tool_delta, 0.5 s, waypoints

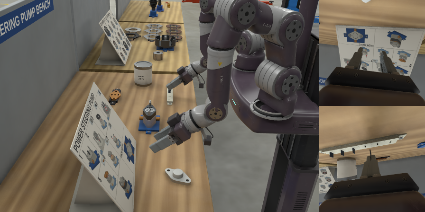R 68 673 1499, -77 64 3, -3 0 -100, 1. L 7 579 860, -74 65 15, -20 0 -98, 52. Base. Camera 729, 1 46 89, 100 -2 0

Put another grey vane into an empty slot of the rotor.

R427679501467500472499 L500501500500500500500 B500500500
